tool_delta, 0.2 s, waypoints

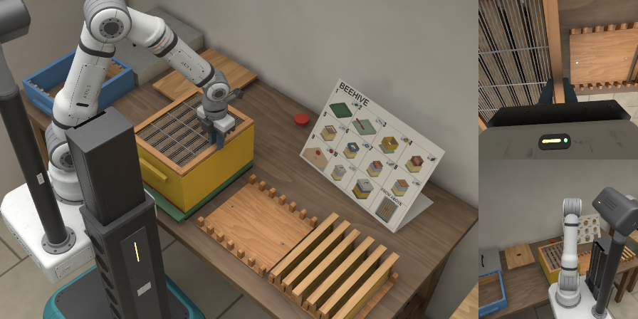R -65 1336 1310, 0 100 0, 73 0 -69, 20. Base. Camera 1552, 0 73 68, 100 0 0

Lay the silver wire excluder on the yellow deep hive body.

R500500504502500500515
